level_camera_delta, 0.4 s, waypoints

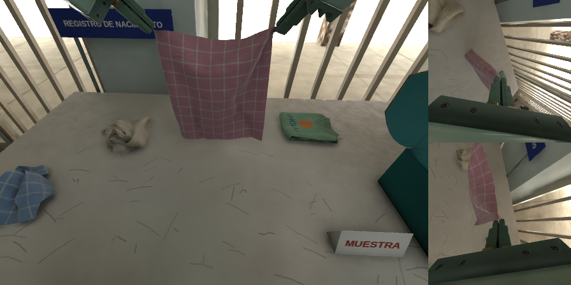R 133 89 432, -36 77 53, 4 -55 83, 1. L -133 90 445, 47 73 49, 53 -68 50, 2. Base. Head 3 42. Camera 425, 0 67 74, 100 0 0

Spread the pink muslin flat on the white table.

R502508551507503496499 L504506552508500505498 B500500500
